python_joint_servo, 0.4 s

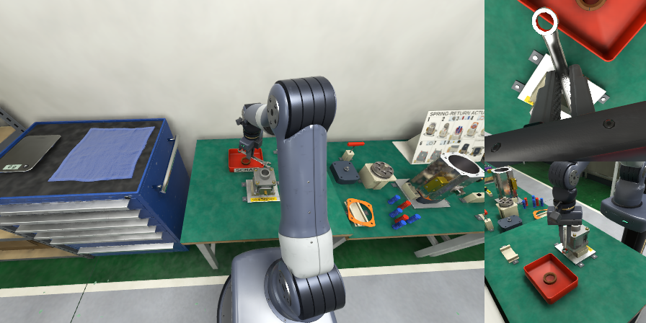R joints -9 43 78 1 58 -42, 556 86 154, 2 2 -100, 78 -63 0, 12. Torso joints 532. Base. Head -3 50. Camera 19 150 753, 64 -3 -77, -5 -100 0
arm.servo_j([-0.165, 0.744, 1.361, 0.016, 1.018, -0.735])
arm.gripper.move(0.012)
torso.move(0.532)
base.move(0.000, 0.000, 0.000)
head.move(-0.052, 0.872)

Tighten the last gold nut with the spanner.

arm.servo_j([-0.163, 0.783, 1.373, 0.014, 0.964, -0.735])
arm.gripper.move(0.000)
head.move(-0.050, 0.870)
